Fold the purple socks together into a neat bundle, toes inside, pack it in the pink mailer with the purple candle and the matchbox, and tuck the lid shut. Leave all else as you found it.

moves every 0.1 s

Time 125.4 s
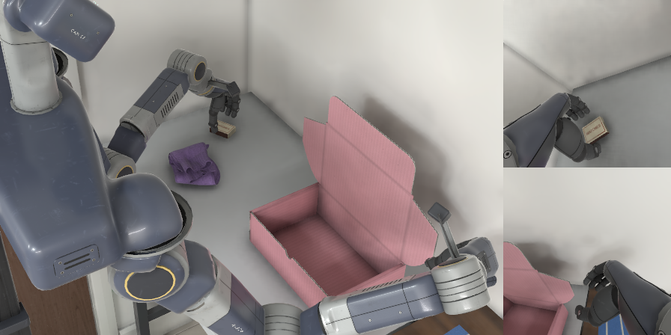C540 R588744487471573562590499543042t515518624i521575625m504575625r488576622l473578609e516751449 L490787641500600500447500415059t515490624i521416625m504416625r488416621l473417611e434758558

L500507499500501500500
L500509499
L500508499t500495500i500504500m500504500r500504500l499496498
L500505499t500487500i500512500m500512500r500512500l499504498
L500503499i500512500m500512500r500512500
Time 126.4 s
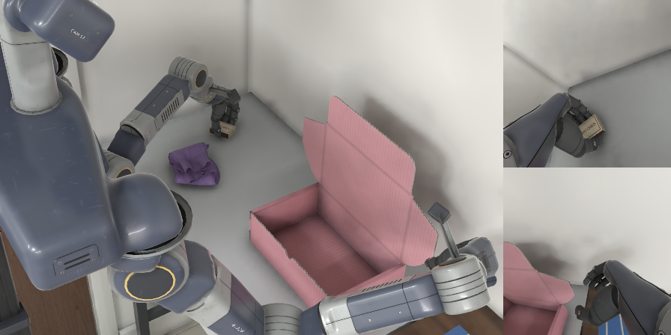C540 R588744487471573562590499543042t515518624i521575625m504575625r488576622l473578609e516751449 L491792641500600500447500415034t515479625i521430626m504430626r488433622l472432609e433759557

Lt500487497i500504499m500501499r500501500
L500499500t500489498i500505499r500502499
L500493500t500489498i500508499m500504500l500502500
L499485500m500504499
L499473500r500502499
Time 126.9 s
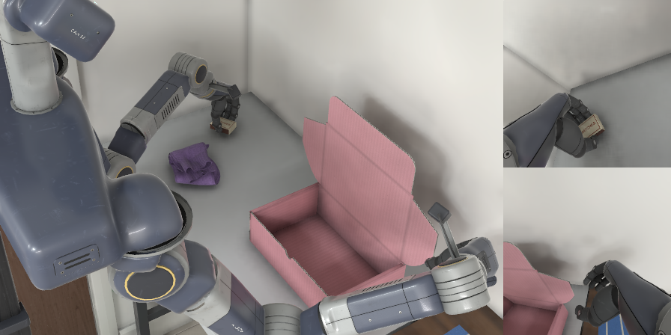C540 R588744487471573562590499543042t515518624i521575625m504575625r488576622l473578609e516751449 L491788641500600500447500415032t516477624i521431626m504431625r487432622l472434609e434758558

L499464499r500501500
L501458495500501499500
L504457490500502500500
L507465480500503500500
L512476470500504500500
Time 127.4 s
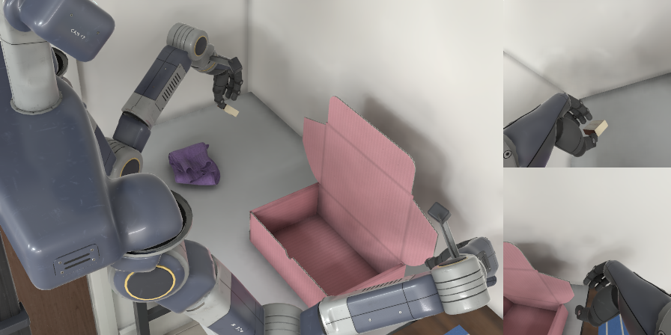C540 R588744487471573562590499543042t515518624i521575625m504575625r488576622l473578609e516751449 L493768635501600500444501417021t516470623i521436625m504433624r487433622l472434609e437756561

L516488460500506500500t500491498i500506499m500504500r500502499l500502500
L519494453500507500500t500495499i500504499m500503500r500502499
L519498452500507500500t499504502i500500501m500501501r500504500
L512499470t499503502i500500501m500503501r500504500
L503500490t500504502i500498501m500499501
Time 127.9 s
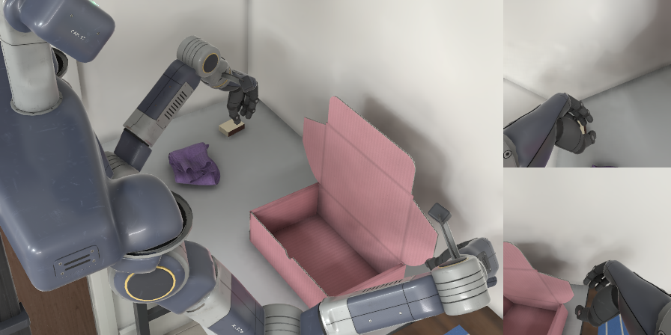C540 R588744487471573562590499543042t515518624i521575625m504575625r488576622l473578609e516751449 L501765615500600501436501423016t515469624i521438625m504437625r487437621l472436609e437759553

Lt500502501i500500501m500501500r500501500
L499500501t500499500i500501500m500501500
Lt500499500i500501500m500501500
Lt500498500m500502500
Lt500506500i500493500m500495500r500494500l500493500
L499501502t500514500i500485500m500486500r500489500l500487500
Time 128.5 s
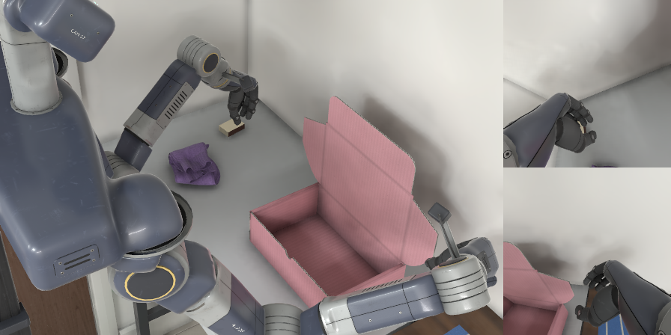C540 R588744487471573562590499543042t515518624i521575625m504575625r488576622l473578609e516751449 L501765615500600501436501423017t515469624i521437626m504437625r487437621l472435609e437759554

L498502506500501500500t500522500i500478500m500478500r500482501l499479500
L497504511500502500500t500524500i500476500m500476500r500478501l499480499
L496506515500503500500l501486499
L496508517500503500500r500488499
L495508520500503500500
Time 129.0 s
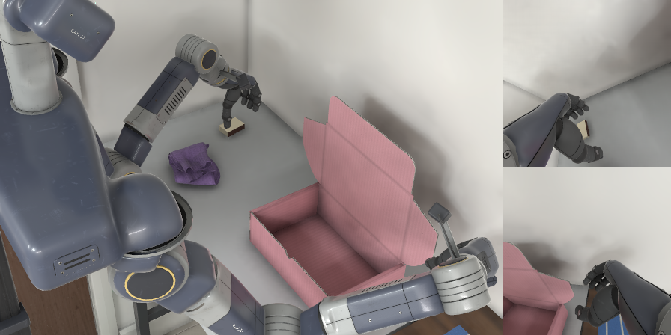C540 R588744487471573562590499543042t515518624i521575625m504575625r488576622l473578609e516751449 L500768622500600500433500426074t515497625i521409626m504409626r487410622l472408608e437758556

L496508520500503499500l500497499
L495509520500503500500
L496509520500504500500
L496509521500503500500
L495510520501503500500
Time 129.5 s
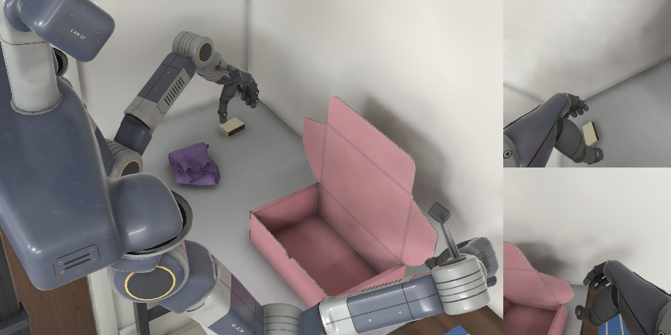C540 R588744487471573562590499543042t515518624i521575625m504575625r488576622l473578609e516751449 L499774633500600499429499430075t515499624i521408626m504408625r487407622l472406607e437756561

L495511518501503499500
L495515515500502499500
L495518513500501500500
L494519510
L495517506
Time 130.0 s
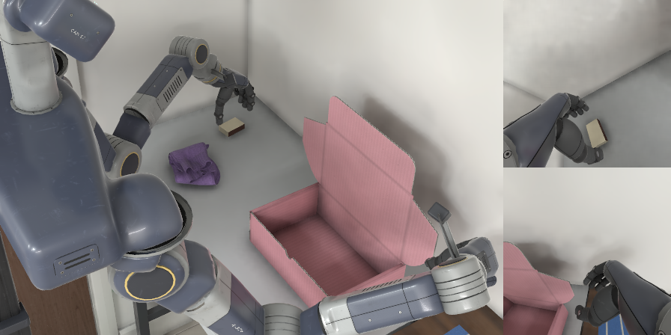C540 R588744487471573562590499543042t515518624i521575625m504575625r488576622l473578609e516751449 L496782642500600500426500432075t515498624i521408626m504408625r487407622l472406607e436755564

L497513503
L498508502
hold
hold
hold
L499500500
